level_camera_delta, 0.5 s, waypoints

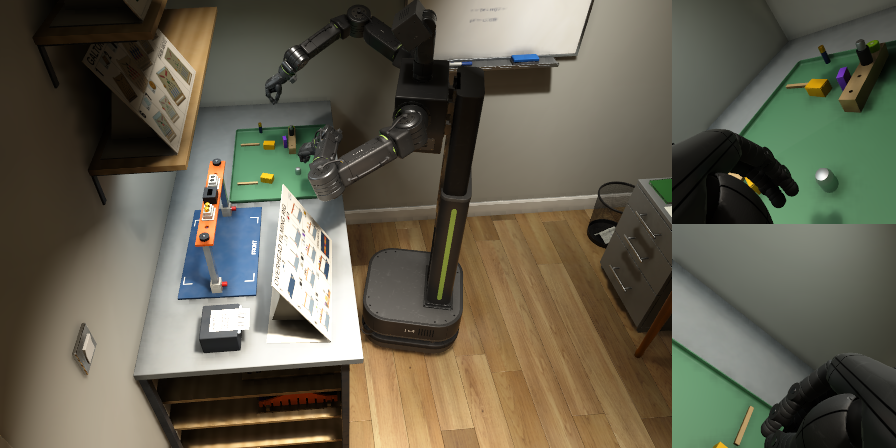R -256 1136 1884, 0 100 0, -100 0 7, 0, tips 13 37 104, 20 44 105, 4 43 105, -8 35 50, -18 33 46. L -116 1273 1674, 1 99 16, 88 6 -46, 28, tips 13 -19 105, 20 -59 105, 5 -60 105, -8 -34 55, -18 -33 50. Base. Camera 1386, -1 69 72, 100 2 0

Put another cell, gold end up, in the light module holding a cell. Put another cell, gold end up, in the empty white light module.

R506495495500500501500t500503499i500499500m500498500r500500500l500500500 L505497496500500501501t500500500i501500500m500500500r500500500l500500500 B514490500
